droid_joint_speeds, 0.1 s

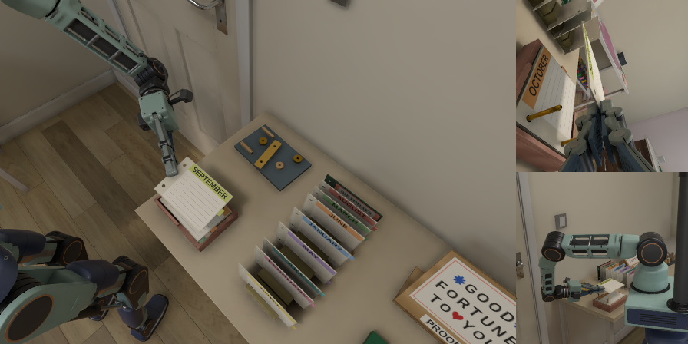R joints -9 84 -30 81 -24 81 -116, 314 -285 115, -77 -62 -15, -20 1 98, 2. Torso joints 421. Base. Camera 56 -579 676, 49 17 -86, 35 -94 2

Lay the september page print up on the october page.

[0.16, 0.28, 0.13, -0.44, -0.04, 0.36, -0.38, 1.00, 0.000, 0.000, 0.000, 0.00]
